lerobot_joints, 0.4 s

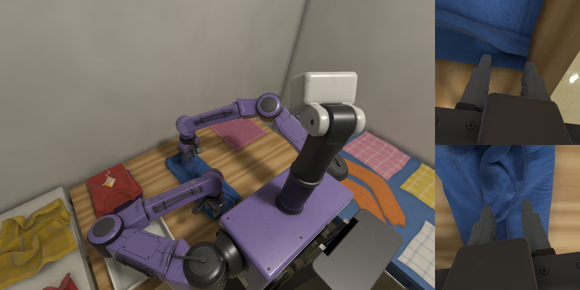R joints 112 2 56 70 -33 -82 68, 549 14 82, 0 0 -100, 18 -98 0, 33. L joints 81 40 88 139 -65 -110 49, 282 76 48, -1 0 -100, -100 -8 1, 38. Torso joints 644. Base. Camera -39 302 865, 54 -42 -73, -60 -80 1
{"right_j1.pos": 111.7, "right_j2.pos": 2.3, "right_j3.pos": 56.1, "right_j4.pos": 70.2, "right_j5.pos": -32.7, "right_j6.pos": -82.3, "right_j7.pos": 68.5, "right_grip.pos": 35, "left_j1.pos": 80.8, "left_j2.pos": 40.1, "left_j3.pos": 88.2, "left_j4.pos": 139.0, "left_j5.pos": -64.5, "left_j6.pos": -110.0, "left_j7.pos": 49.0, "left_grip.pos": 41, "t1.pos": 644.5, "forward.pos": 0.0, "left.pos": 0.0, "turn_left.pos": 0.0}

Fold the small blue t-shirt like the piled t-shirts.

{"right_j1.pos": 107.4, "right_j2.pos": 1.0, "right_j3.pos": 54.9, "right_j4.pos": 67.5, "right_j5.pos": -35.7, "right_j6.pos": -79.5, "right_j7.pos": 66.8, "right_grip.pos": 35, "left_j1.pos": 80.8, "left_j2.pos": 40.1, "left_j3.pos": 88.2, "left_j4.pos": 139.0, "left_j5.pos": -64.5, "left_j6.pos": -110.0, "left_j7.pos": 49.0, "left_grip.pos": 41, "t1.pos": 644.5, "forward.pos": 0.0, "left.pos": 0.0, "turn_left.pos": 0.0}
